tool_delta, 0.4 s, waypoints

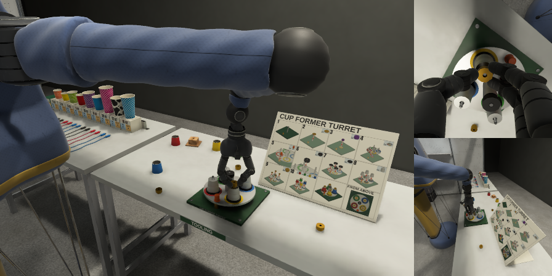R 94 587 935, -1 100 0, -100 -1 8, 15, tips 0 -19 176, 15 18 177, -15 18 178. Base. Camera 710, -1 40 91, 100 2 0

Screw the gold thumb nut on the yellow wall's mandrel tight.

R501500500500500591486t500529485i500478490m500475489 B500500500
